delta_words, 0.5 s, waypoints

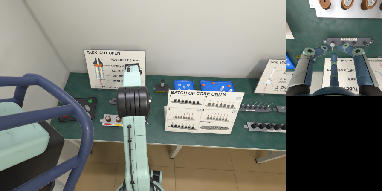R -67 864 548, -1 100 -1, -84 0 54, 20, tips 0 -18 146, 16 9 146, -15 9 146. Base. Camera 996, -1 84 54, 100 2 0

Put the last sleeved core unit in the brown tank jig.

R right 14 down 20 away 36 tipaway 0 open 1t500500500i500500500m500500500 B500500500
